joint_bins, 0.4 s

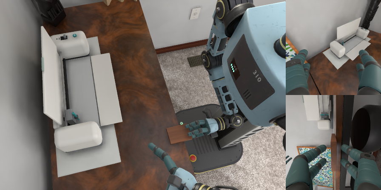R joints -1 2 -98 68 -88 -97 -66, 243 50 7, 100 0 -1, -1 0 -100, 32, tips 19 -23 131, 19 25 131, -19 25 131, -19 -25 131. L joints 38 90 -22 132 -85 39 -87, 488 208 398, 69 -56 -46, -65 -76 -4, 112, tips 19 66 131, 19 -66 131, -19 -66 131, -19 66 131. Torso joints 678. Camera 501 254 972, -9 -40 -91, -97 23 0

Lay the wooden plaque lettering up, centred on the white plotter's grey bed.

128 127 128 125 126 127 129 37 128 133 128 128 122 128 128 123 128 128 133 128 128 128 128 128 128 128 128 255 128 128 128 128 128 128 128 128 128 128 128 128 128
